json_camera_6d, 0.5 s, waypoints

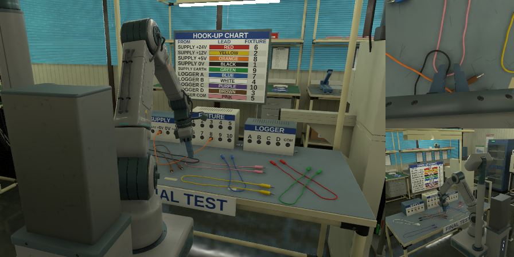R -8 104 1146, 20 94 26, -5 28 -96, 14. Base. Camera 466, 0 -96 -28
{"arm": {"position": [-0.008, 0.104, 1.146], "rotation": [0.979, -0.177, -0.103, -0.051, 0.278, -0.959], "gripper": 0.014}, "base": [0.000, 0.000, 0.000]}

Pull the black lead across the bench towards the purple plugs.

{"arm": {"position": [-0.002, 0.136, 1.156], "rotation": [0.980, -0.178, -0.093, -0.040, 0.278, -0.960], "gripper": 0.014}, "base": [0.000, 0.000, 0.000]}
